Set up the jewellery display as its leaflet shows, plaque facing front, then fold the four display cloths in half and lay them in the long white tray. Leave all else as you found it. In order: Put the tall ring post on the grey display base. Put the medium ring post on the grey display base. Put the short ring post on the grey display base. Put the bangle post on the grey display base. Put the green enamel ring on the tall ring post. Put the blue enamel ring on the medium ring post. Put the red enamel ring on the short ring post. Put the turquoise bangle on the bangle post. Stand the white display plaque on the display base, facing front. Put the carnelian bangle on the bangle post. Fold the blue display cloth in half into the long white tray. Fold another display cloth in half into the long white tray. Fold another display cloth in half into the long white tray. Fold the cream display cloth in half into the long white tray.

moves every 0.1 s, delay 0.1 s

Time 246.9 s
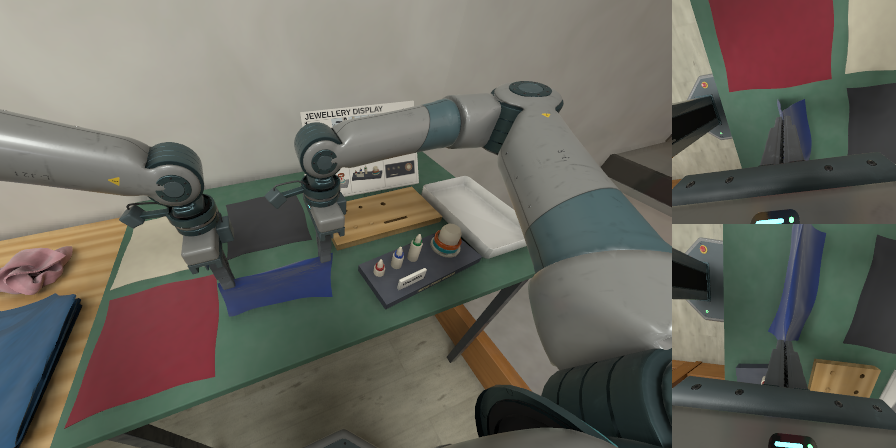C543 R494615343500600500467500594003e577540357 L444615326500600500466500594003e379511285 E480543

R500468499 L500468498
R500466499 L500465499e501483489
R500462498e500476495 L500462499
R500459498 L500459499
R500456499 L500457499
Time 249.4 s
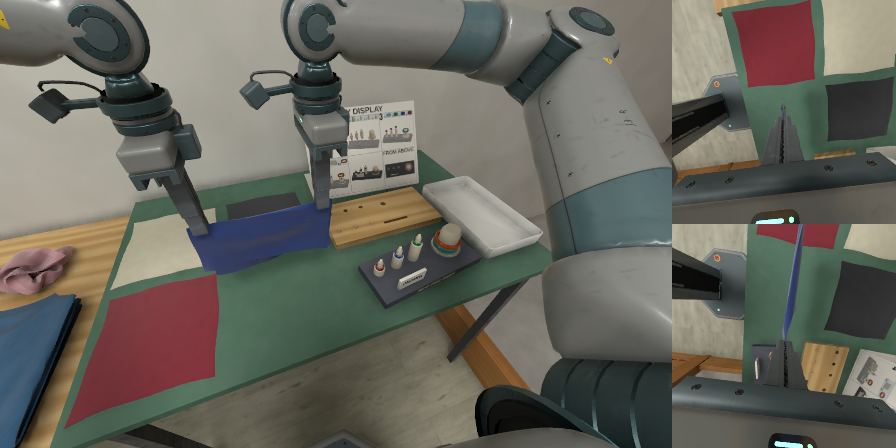C543 R494576343500600500467500594003e577519352 L444576326500600500466500594003e380493272 E480543

hold
hold
hold
hold
hold
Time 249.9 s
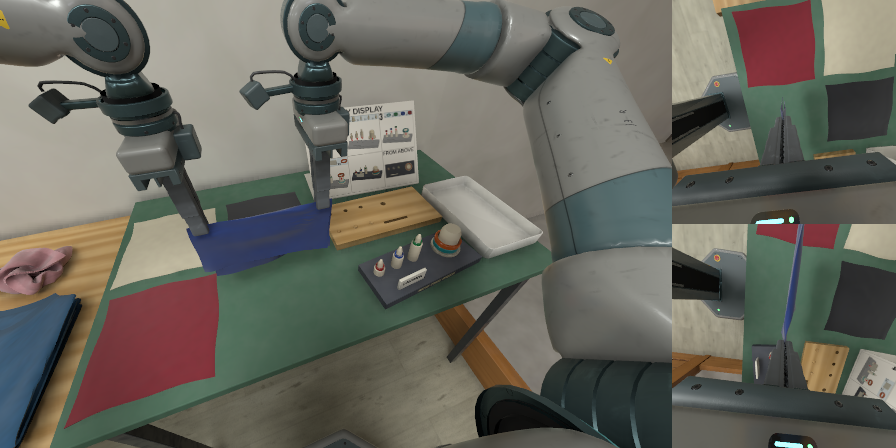C543 R494576343500600500467500594003e577519352 L444576325500600500466500594003e380493272 E480543

hold
hold
hold
hold
hold
hold
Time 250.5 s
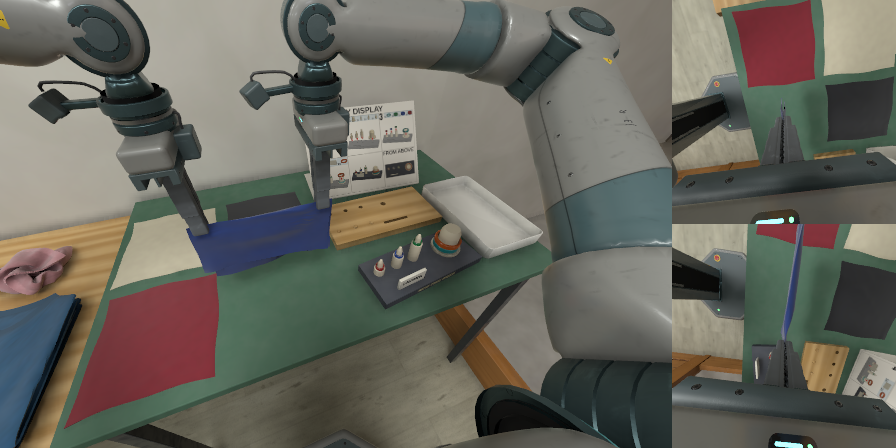C543 R494576343500600500467500594003e577519352 L444576325500600500466500594003e379493272 E480543

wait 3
B501499498
B503496489
B508491473
B513485456
B518479442
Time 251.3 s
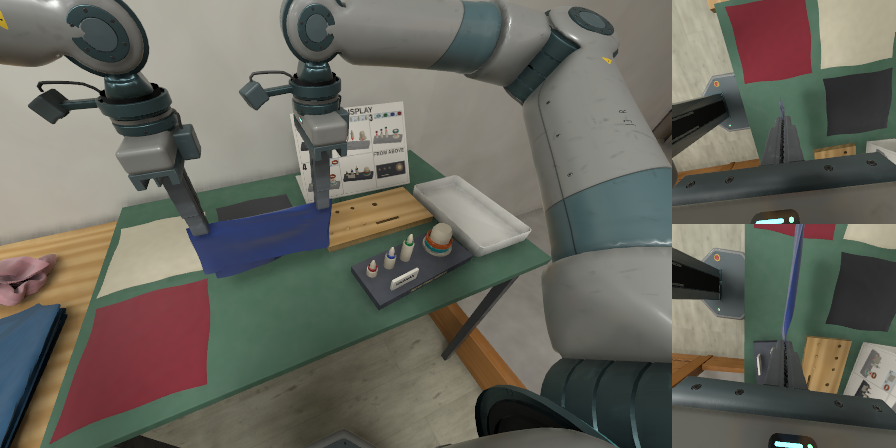C543 R494576344501600501467500594003e578519354 L444576326501600500466500594003e381493274 E480543

B520476433
B521474429
B521475429
B519477435
B516481445
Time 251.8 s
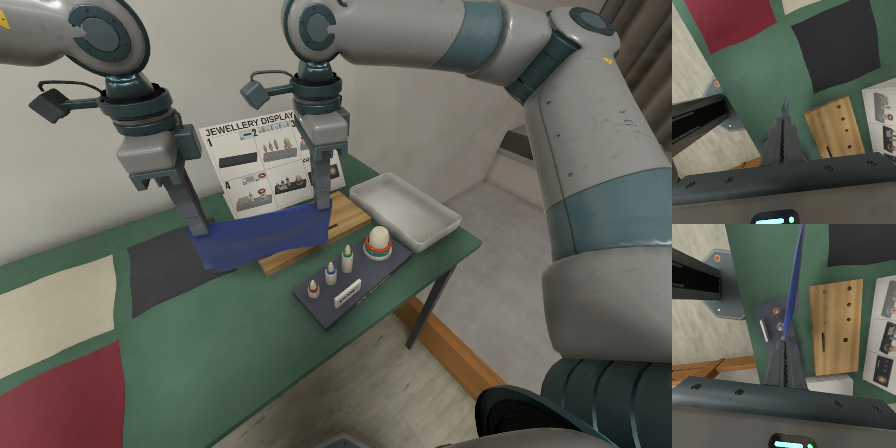C543 R494576343500600500467500594003e573519352 L444576325500600500466500594003e377493267 E480543

B512486459
B507492476
B502497491
B500499498
B501500498
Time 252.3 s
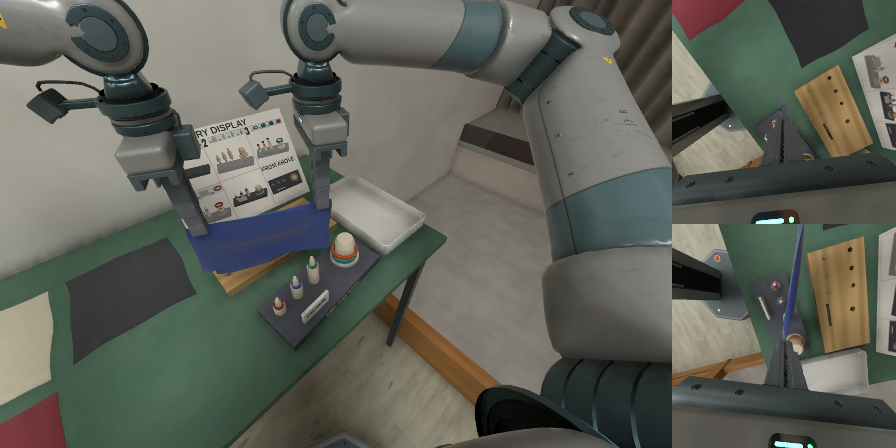C543 R493576343500600500467500594003e576519351 L444576325500600500466500594003e379492271 E480543

B502499496
B502498494
B502497492
B503496491
B504496490
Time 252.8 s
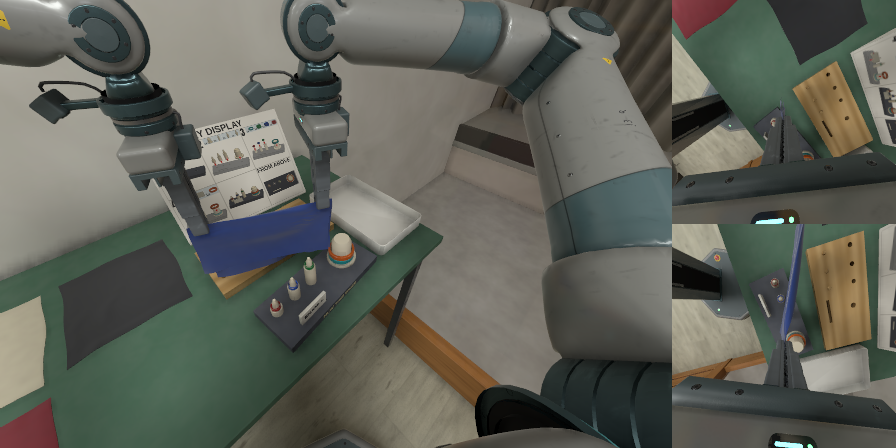C543 R494576343500600500467500594003e577519352 L444576325500600500466500594003e379493272 E480543

B504496489
B504496487
B504495485
B505495484
B505495484
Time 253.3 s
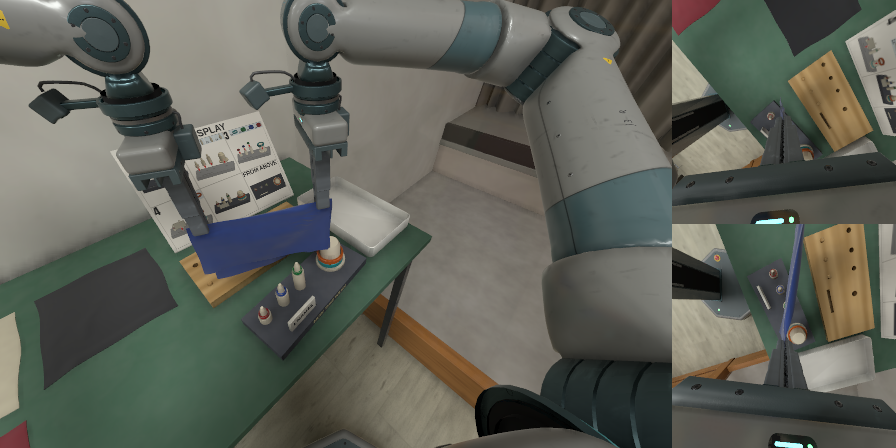C543 R494576343500600500467500594003e576519352 L444576326500600500466500594003e379493271 E480543

B505494484
B505494483
B506494482
B506494481
B506493481
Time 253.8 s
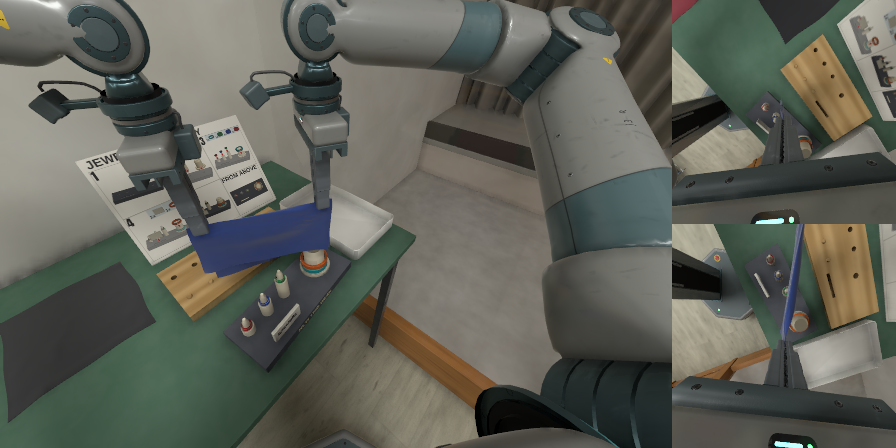C543 R494576343500600500467500594003e577519352 L444576326500600500466500594003e380493272 E480543

B505493481
B506493481
B506494482
B506494482
B505494482
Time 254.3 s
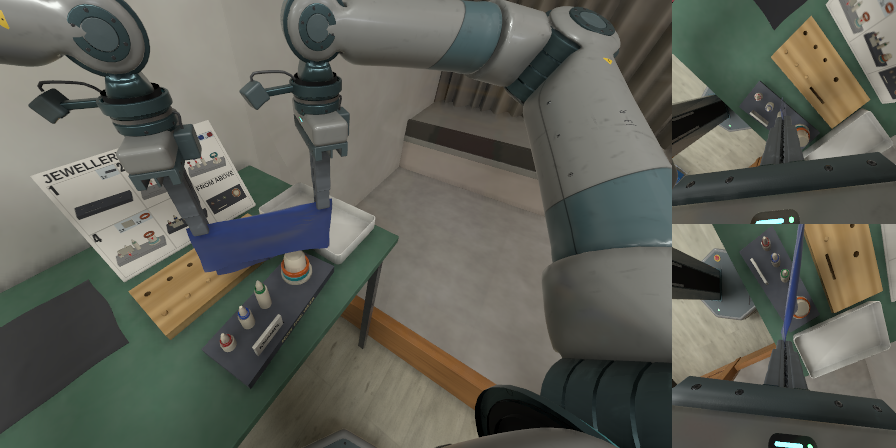C543 R494576343500600500467500594003e577519352 L444576325500600500466500594003e379493272 E480543

B505494483
B505495484
B505495485
B504495485
B504495487
